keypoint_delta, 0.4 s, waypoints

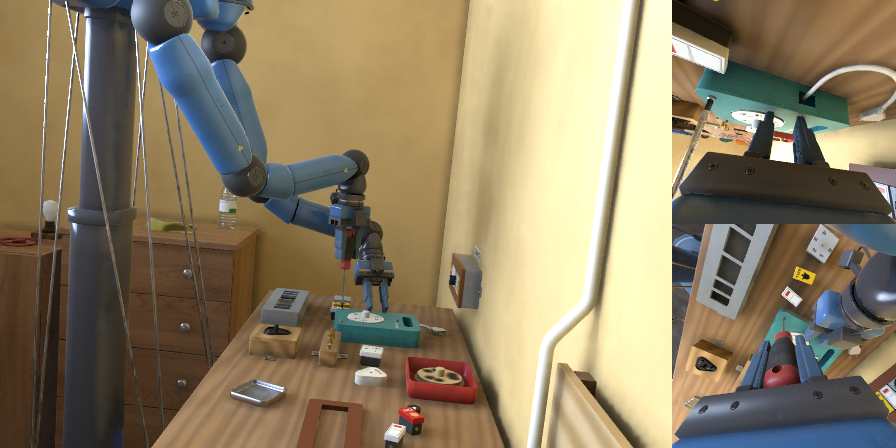R 54 305 1693, 1 100 -1, 80 0 60, 33. L 142 429 1691, 12 70 -70, 99 0 17, 29. Base. Camera 489, 1 14 99, 100 -9 0

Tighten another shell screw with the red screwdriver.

R502502500519501531475501469 L500502500504501501495501499 B500500500
